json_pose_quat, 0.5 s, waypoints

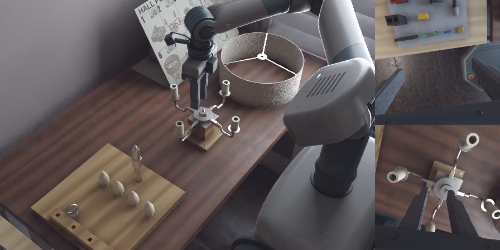R 544 -304 169, 0 0 -100, 20 -98 0, 36. L 387 488 359, 0 0 -100, 0 -100 0, 128. Base. Camera -60 542 1127, 42 -56 -71, -79 -61 0
{"right": {"position": [0.544, -0.304, 0.169], "rotation": [0.002, -0.995, -0.100, -0.002], "gripper": 0.036}, "left": {"position": [0.387, 0.488, 0.359], "rotation": [0.001, 1.000, 0.001, -0.001], "gripper": 0.128}, "base": [0.000, 0.000, 0.000]}

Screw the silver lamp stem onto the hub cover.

{"right": {"position": [0.564, -0.139, 0.231], "rotation": [-0.001, -0.995, -0.101, 0.000], "gripper": 0.039}, "left": {"position": [0.388, 0.489, 0.358]}}
